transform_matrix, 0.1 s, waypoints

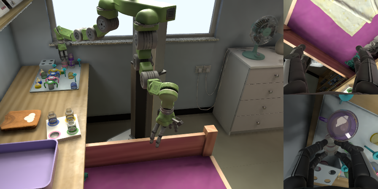R 207 -790 100, 0 0 -100, 13 99 0, 15, tips 19 -15 147, 18 17 147, -18 17 147, -18 -17 147. L 253 567 195, 0 0 -100, 99 13 0, 126, tips 18 74 147, 18 -74 147, -18 -74 147, -18 74 147. Base. Camera 889 1141 977, -54 -64 -54, -78 63 3
right matrix: -0.991 0.134 0.002 0.207 0.134 0.991 0.000 -0.790 -0.002 0.000 -1.000 0.100; gripper: 0.015; thumb: 0.019 -0.015 0.147; index: 0.018 0.017 0.147; middle: -0.018 0.017 0.147; ring: -0.018 -0.017 0.147
left matrix: -0.130 0.992 -0.001 0.253 0.992 0.130 0.003 0.567 0.003 0.000 -1.000 0.195; gripper: 0.126; thumb: 0.018 0.074 0.147; index: 0.018 -0.074 0.147; middle: -0.018 -0.074 0.147; ring: -0.018 0.074 0.147
base: 0.000 0.000 0.000

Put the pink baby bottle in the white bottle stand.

right matrix: -0.992 0.129 -0.004 0.207 0.129 0.992 -0.001 -0.790 0.004 -0.001 -1.000 0.099; gripper: 0.000; thumb: 0.019 -0.011 0.145; index: 0.018 0.011 0.145; middle: -0.018 0.011 0.145; ring: -0.018 -0.011 0.145
left matrix: -0.130 0.992 0.000 0.253 0.992 0.130 0.002 0.567 0.002 0.000 -1.000 0.194
